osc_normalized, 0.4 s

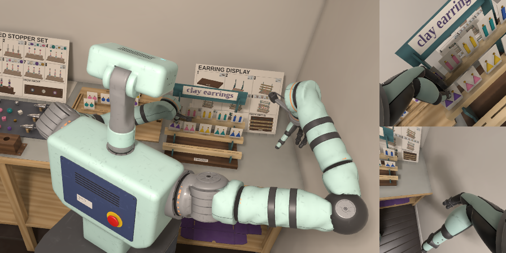R 358 -352 422, -23 13 -96, 84 -48 -27, 81, tips 13 -10 103, 18 89 104, 3 90 105. L 532 108 159, 18 -3 -98, -91 -39 -15, 0, tips 13 -34 104, 18 -44 105, 4 -44 105. Base. Camera -461 -389 1089, 69 30 -65, 49 -87 11

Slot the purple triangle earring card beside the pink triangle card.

[-0.002, 0.002, 0.001, 0.000, 0.000, 0.000, -1.00, 0.000, 0.000, 0.000, 0.000, 0.000, 0.000, 0.000, 0.000, 0.000, -0.012, 0.048, -0.042, -0.152, -0.030, 0.238, 1.00, 0.008, 0.001, 0.002, 0.000, 0.000, 0.000, 0.000, 0.000, 0.000, 0.000, 0.000, 0.000]
